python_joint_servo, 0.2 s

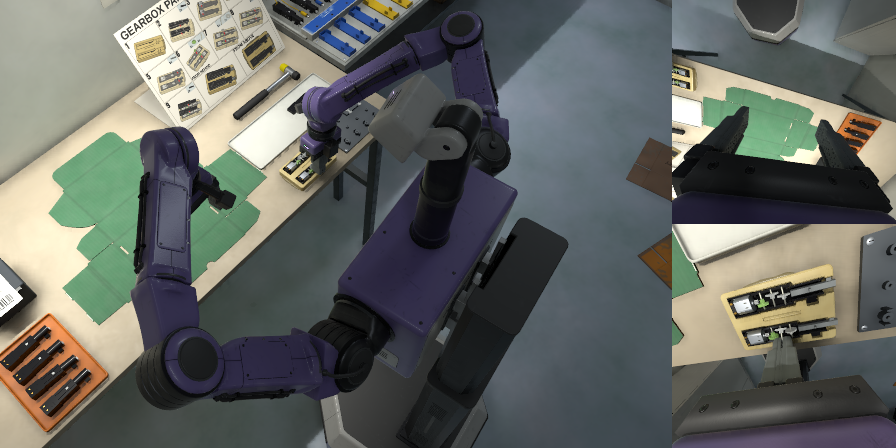R joints 109 58 58 119 -62 -78 -92, 435 -196 36, 0 13 -99, -17 -98 -13, 1. L joints 152 44 54 107 96 111 -167, 427 189 310, 0 0 -100, 0 100 0, 94. Torso joints 687. Base. Camera -108 499 1260, 29 -41 -86, -82 -57 0
right.servo_j([1.908, 1.004, 1.021, 2.073, -1.077, -1.357, -1.602])
right.gripper.move(0.001)
left.servo_j([2.648, 0.760, 0.938, 1.864, 1.680, 1.932, -2.906])
left.gripper.move(0.094)
torso.move(0.687)
base.move(0.000, 0.000, 0.000)

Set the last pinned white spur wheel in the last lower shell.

right.gripper.move(0.008)
